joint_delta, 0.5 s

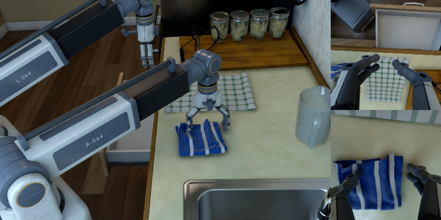R joints 2 92 160 -1 -90 36, 636 -198 934, 2 -2 -100, 79 -62 3, 98, tips 0 -62 145, 12 53 147, -12 54 147. L joints -7 105 196 0 -105 -128, 642 94 1068, 0 0 -100, 71 71 -1, 26, tips 0 23 145, 12 -21 147, -12 -21 146. Torso joints 649. Camera -27 -782 1693, 50 61 -61, 73 -67 -7

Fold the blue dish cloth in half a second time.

R503526505499476497474t500516501i500494500m500489500 L500500500500500500499t500500500i500500501m500500500
